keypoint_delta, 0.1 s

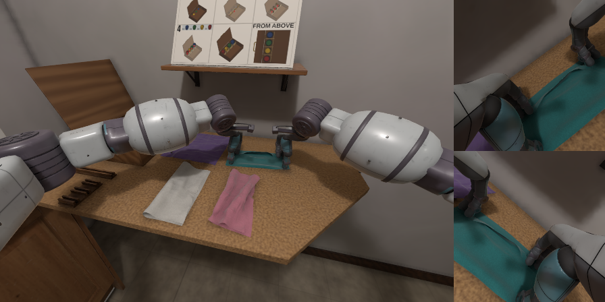R 225 406 604, 2 100 2, 2 -2 100, 53, tips 21 20 154, 30 92 155, 6 95 155. L 28 407 634, -1 100 2, -27 2 -96, 53, tips 22 -19 153, 30 -92 154, 6 -94 154. Base. Head 10 32. Camera 1328, 0 52 85, 100 0 0

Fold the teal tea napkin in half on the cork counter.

R500502503500500490500500511t500493500i500507500m500504500 L500502503497500488503500512t500506500i500492499m500493500 B500500500 E499500
